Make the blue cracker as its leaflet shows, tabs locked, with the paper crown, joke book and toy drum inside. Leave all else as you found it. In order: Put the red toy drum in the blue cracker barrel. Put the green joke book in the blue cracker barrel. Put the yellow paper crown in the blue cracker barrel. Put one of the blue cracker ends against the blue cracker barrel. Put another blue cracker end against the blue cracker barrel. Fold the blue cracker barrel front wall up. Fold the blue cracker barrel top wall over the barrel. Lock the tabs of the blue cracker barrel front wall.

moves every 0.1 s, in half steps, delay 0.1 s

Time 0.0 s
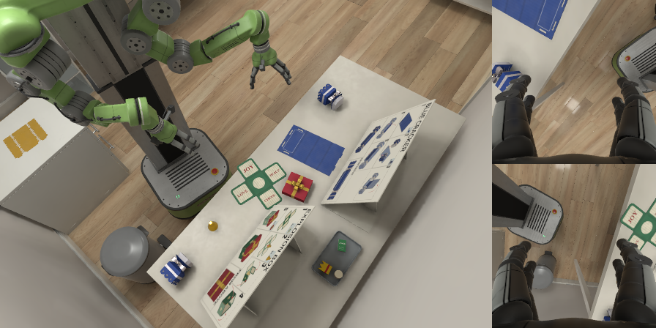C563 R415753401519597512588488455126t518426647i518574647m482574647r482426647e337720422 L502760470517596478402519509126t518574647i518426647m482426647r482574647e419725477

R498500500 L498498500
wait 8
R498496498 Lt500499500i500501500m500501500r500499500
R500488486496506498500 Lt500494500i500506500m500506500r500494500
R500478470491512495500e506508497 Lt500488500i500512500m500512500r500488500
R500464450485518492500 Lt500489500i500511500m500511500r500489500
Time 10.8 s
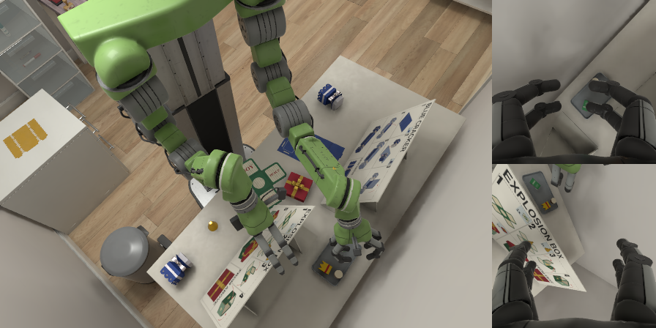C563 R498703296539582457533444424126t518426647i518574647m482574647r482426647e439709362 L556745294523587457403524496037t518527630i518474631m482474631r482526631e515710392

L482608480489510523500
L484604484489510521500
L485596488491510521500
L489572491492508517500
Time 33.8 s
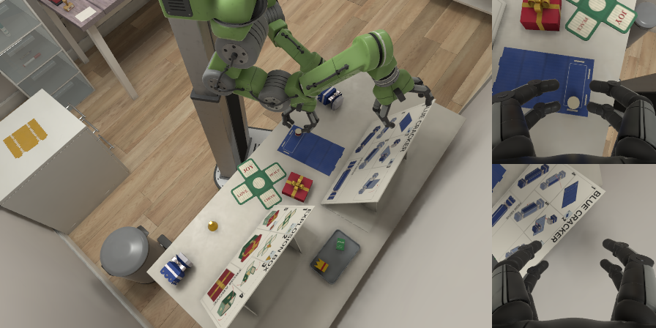C563 R591697382555583490580451535090t518444647i518550647m482550647r482450647e504697408 L526777423478586453410500544040t518528631i518472631m482472630r482528630e503725520

R435520409455450522500t500508500i500488487m500488487r500512487
R434516403455450524500t500509497i500488486m500488486r500512486
R436512401454452526500t500509494i500490491m500490491r500511491
R438514401456452529500t500509490i500497496m500497496r500503496
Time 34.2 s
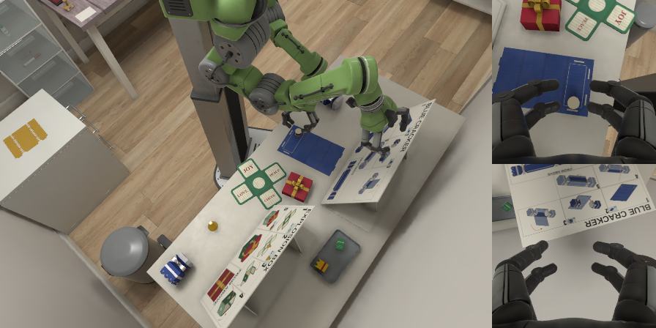C563 R578701362548586483563481576062t518455646i518533635m482533635r482467635e499697405 L526777423477586454410500544040t518528631i518472631m482472630r482528630e503725520

R440518402458450529500t500511487i500497499m500497499r500503499
R443528408458448531500t500511490i500497500m500497500r500502500
R448540415459448535500t500508495i500499500m500499500r500501500
R455556422467446538500t500500504i500492497m500492497r500508497
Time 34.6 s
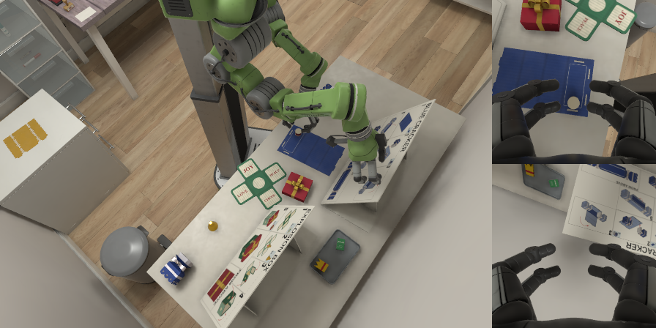C563 R565706341538588472529517594043t518469632i518528631m482528631r482472631e497697402 L526777423477586454410500544040t518528631i518472631m482472630r482528630e503725520

R465570429475442539500t500494504i500499500m500499500r500501500
R474586438483440538500t500500498
R482602447491440537500
R491610459495442536500
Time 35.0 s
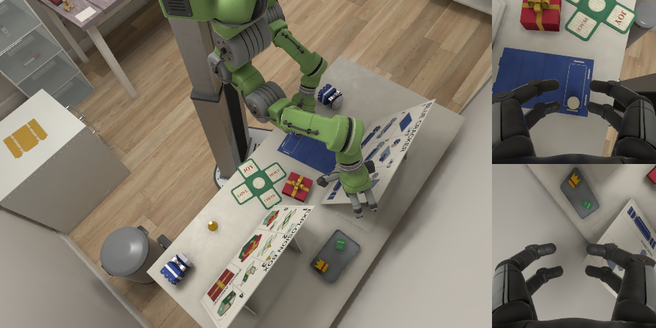C563 R556721325526592469480536591041t518468634i518525630m482525630r482475630e497698398 L525777423478586454410500544040t518528631i518472631m482472630r482528630e503725520

R496614467498444534500t500503499
R497616473500444530500
R499616476500444528500
R501616476503444527500
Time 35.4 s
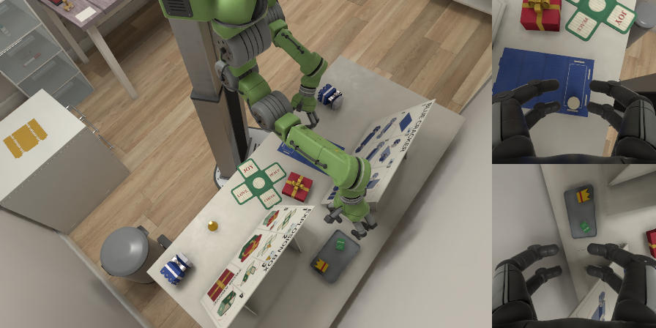C563 R554746317513597478436525572037t518473631i518526631m482526631r482474631e501701392 L526777423478586454410500544040t518528631i518472631m482472630r482528630e503725520

R501612474505444527500
R501602476505448523500
R500590482504454519500
R502566488502466512500
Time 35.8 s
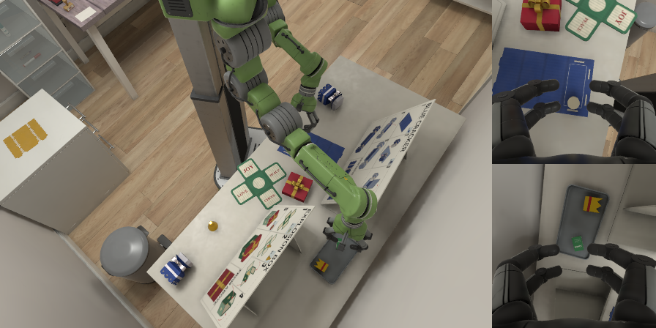C563 R554770311502599486409507540036t518473631i518526631m482526631r482474631e508703382 L526777423478586454410500544040t518528631i518472631m482472630r482528630e503725520

R501544492503478508500
R500520498501488504500
R500504502
hold
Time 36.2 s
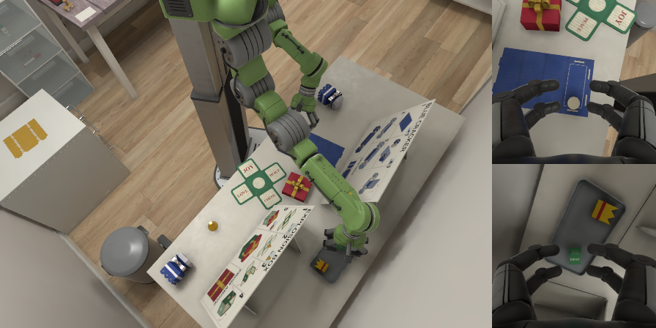C563 R554781309496599489403499523036t518473631i518526631m482526631r482474631e512704377 L526777423478586454410500544040t518528631i518472631m482472630r482528630e503725520

hold
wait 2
R500498502
hold
R499496504
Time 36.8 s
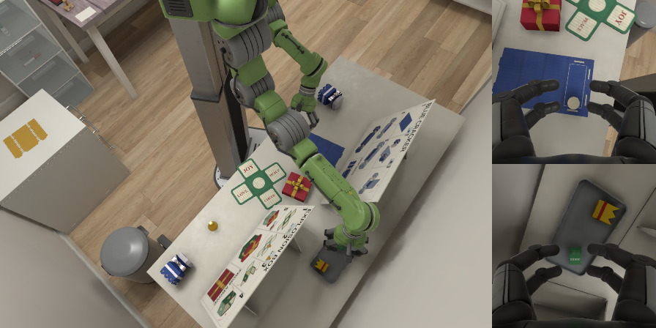C563 R554781309497599488403499523036t518473631i518526631m482526631r482474631e512704377 L526777423478586454410500544040t518528631i518472631m482472630r482528630e503725520

hold
hold
R498516500500502500500
R498534500
